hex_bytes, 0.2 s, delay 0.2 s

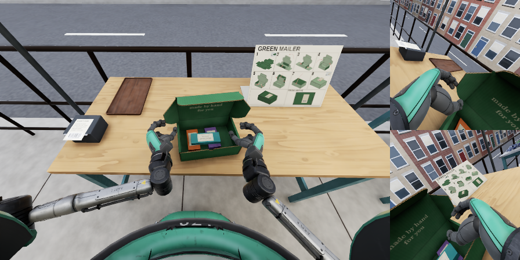R 158 410 306, -44 35 82, 85 -12 51, 36, tips 15 21 124, 23 72 125, 7 72 125, -10 40 66, -21 39 59. L -101 417 327, 39 34 86, 89 12 -45, 35, tips 15 -22 124, 22 -73 125, 6 -72 125, -10 -40 66, -22 -40 59. Base. Head 0 49. Camera 553, 0 80 60, 100 0 0

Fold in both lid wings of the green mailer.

83C93877599A7C77999F380080080080080080080080080080080080080080080084D7B47AE7C678F7D6A478008008008037E77FF800800800800800800800800800800800800800800
